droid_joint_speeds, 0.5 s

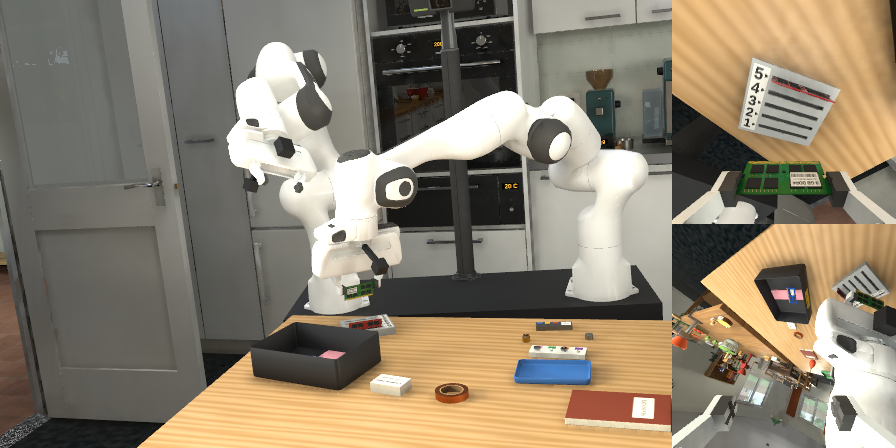R joints 36 -24 -33 138 16 21 -68, 607 -339 1189, 64 31 -70, -69 63 -35, 80. L joints 31 50 24 64 -15 68 -90, 585 -203 954, -4 -7 -100, 60 -80 3, 69. Camera 2252 79 1440, -96 -18 -20, -16 98 -10

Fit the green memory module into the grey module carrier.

[0.00, 0.00, 0.00, 0.00, 0.00, 0.00, 0.00, 0.01, 0.04, 0.11, 0.01, -0.03, -0.19, -0.02, -0.50, 0.30]
